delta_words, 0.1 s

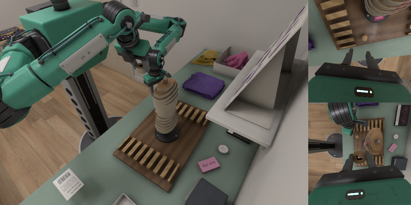R -73 350 565, 16 94 30, 88 0 -47, 39. L -32 612 727, 0 100 -1, -84 0 -54, 41. Base. Camera 776, -5 69 73, 100 7 0

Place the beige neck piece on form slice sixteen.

R right 43 up 17 near 2 cw 3 close 11 L left 9 down 9 near 6 ccw 9 tipleft 1 B500500500
